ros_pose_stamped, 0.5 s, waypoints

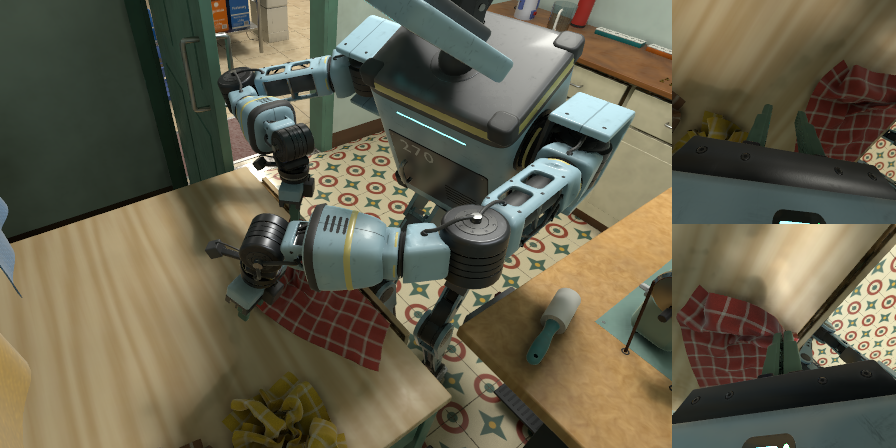R 358 -203 266, 0 1 -100, -80 -60 0, 2. L 605 -49 287, 5 -25 -97, -97 -23 1, 33. Base. Camera 875 403 974, -54 -50 -68, -70 71 4
right_pose: {position: {x: 0.3580, y: -0.2033, z: 0.2655}, orientation: {x: -0.895, y: 0.446, z: 0.002, w: 0.003}}
right_gripper: {position: 0.0023}
left_pose: {position: {x: 0.6048, y: -0.0493, z: 0.2873}, orientation: {x: 0.779, y: -0.614, z: 0.100, w: 0.082}}
left_gripper: {position: 0.0330}
base: {forward: 0.0000, left: 0.0000, turn_left: 0.000}

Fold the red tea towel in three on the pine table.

right_pose: {position: {x: 0.3338, y: -0.2098, z: 0.2370}, orientation: {x: -0.885, y: 0.465, z: 0.001, w: 0.003}}
right_gripper: {position: 0.0000}
left_pose: {position: {x: 0.5842, y: -0.0919, z: 0.2756}, orientation: {x: 0.697, y: -0.697, z: 0.120, w: 0.119}}
base: {forward: -0.0002, left: 0.0000, turn_left: 0.000}
